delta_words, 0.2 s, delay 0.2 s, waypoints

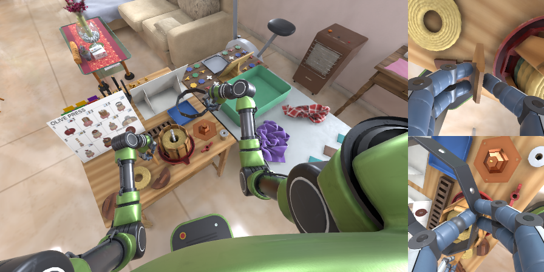R 27 655 569, -31 92 22, 85 37 -38, 0, tips 0 -7 145, 12 7 146, -12 7 146. L -282 811 372, -3 100 -3, 53 5 85, 9, tips 0 14 144, 12 -12 147, -12 -12 146. Base. Camera 1757, 0 86 51, 100 0 0

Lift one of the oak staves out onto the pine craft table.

R right 1 up 1 tipaway 0t500523486i500483491m500483491 L left 18 down 58 near 10 ccw 3 tipleft 1 close 9t500486494i500511495m500510495 B500500500
